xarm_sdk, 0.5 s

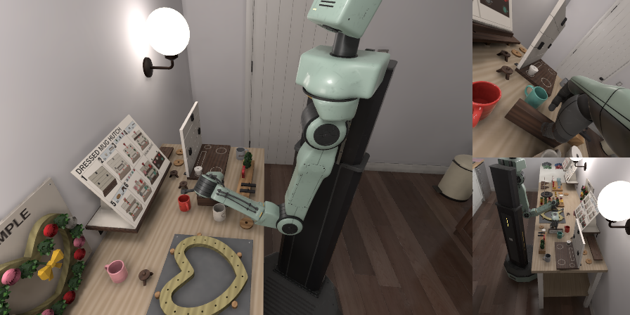R 105 -419 82, -23 -8 -97, -84 -50 23, 17, tips 20 30 148, 20 81 150, 8 52 87, -13 48 80. Base. Camera 746 167 896, -66 -47 -58, -58 82 -1
arm.set_servo_cartesian([104.7, -419.2, 82.1, 166.4, 2.8, -60.0])
arm.set_gripper_position(128)
arm.move_thumb(19.7, 30.4, 148.4)
arm.move_index(20.4, 81.4, 149.8)
arm.move_middle(8.1, 52.4, 87.2)
arm.move_ring(-13.4, 48.4, 79.6)
base.move(0.0, 0.0, 0.0)

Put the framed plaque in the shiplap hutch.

arm.set_servo_cartesian([104.6, -423.4, 95.3, 166.4, 2.8, -60.1])
arm.set_gripper_position(133)
arm.move_thumb(19.5, 30.2, 148.4)
arm.move_index(20.4, 82.4, 149.8)
arm.move_middle(8.1, 52.5, 89.1)
arm.move_ring(-13.3, 48.0, 79.0)
